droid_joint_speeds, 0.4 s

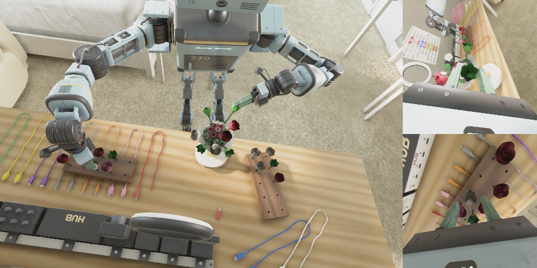R joints 126 47 -93 52 -91 93 58, 631 -485 134, 0 -5 -100, -80 -60 3, 51. L joints 96 60 -59 132 94 -38 -81, 442 77 231, 26 -89 -39, -39 27 -88, 37. Torso joints 351. Base. Camera 961 -135 880, -51 8 -86, 5 100 7

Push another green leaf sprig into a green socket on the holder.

[0.00, 0.00, 0.00, 0.00, 0.00, 0.00, 0.00, 0.53, 0.00, -0.06, -0.04, -0.04, -0.10, 0.01, 0.05, 0.72, 0.000, 0.000, 0.000, 0.000]
